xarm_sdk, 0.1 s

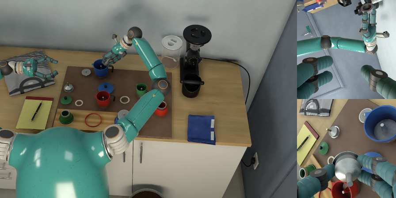R 582 -194 213, 1 61 -79, 56 -66 -50, 26, tips 0 -22 145, 12 22 147, -12 21 147. L 481 57 277, -1 -100 0, 92 -1 40, 37, tips 0 28 145, 12 -26 146, -12 -26 146. Base. Camera -746 -262 1551, 62 -8 -78, -7 -100 4
right.set_servo_cartesian([582.0, -194.3, 212.8, -147.5, -20.5, 27.5])
right.set_gripper_position(176)
right.move_thumb(0.0, -21.6, 144.9)
right.move_index(11.5, 21.8, 146.6)
right.move_middle(-11.5, 21.4, 146.8)
left.set_servo_cartesian([481.4, 56.6, 276.7, 89.9, 66.2, -0.7])
left.set_gripper_position(247)
left.move_thumb(0.0, 27.7, 145.5)
left.move_index(11.5, -25.9, 146.3)
left.move_middle(-11.5, -26.2, 146.4)
base.move(0.0, 0.0, 0.0)

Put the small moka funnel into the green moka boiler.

right.set_servo_cartesian([548.1, -159.5, 239.4, -129.5, -29.1, 21.4])
right.set_gripper_position(78)
right.move_thumb(0.0, -9.3, 141.0)
right.move_index(11.5, 11.2, 143.6)
right.move_middle(-11.5, 11.7, 143.2)
left.set_servo_cartesian([480.4, 42.4, 276.4, 88.9, 66.1, -1.5])
left.set_gripper_position(248)
left.move_thumb(0.0, 27.1, 145.3)
left.move_index(11.5, -26.0, 146.4)
left.move_middle(-11.5, -25.6, 146.5)
